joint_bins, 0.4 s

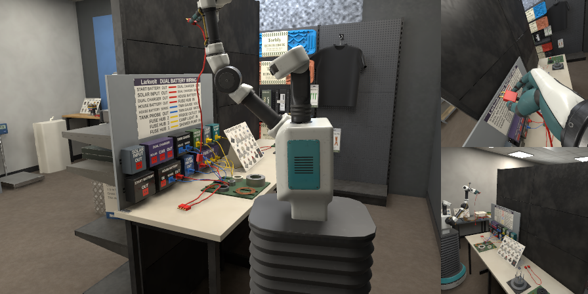R joints 128 -6 46 -56 -106 78, 448 -309 1680, 86 -24 -45, -22 -97 9, 12, tips 14 27 124, 15 63 125, 7 45 63, -10 43 56, -22 42 50. Torso joints 334. Base. Camera 16 1056 1453, 23 -95 -21, -97 -23 -2

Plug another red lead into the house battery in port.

128 128 128 128 128 128 0 128 128 128 128 128 128 128 128 128 128 128 128 128 128 128 128 138 158 131
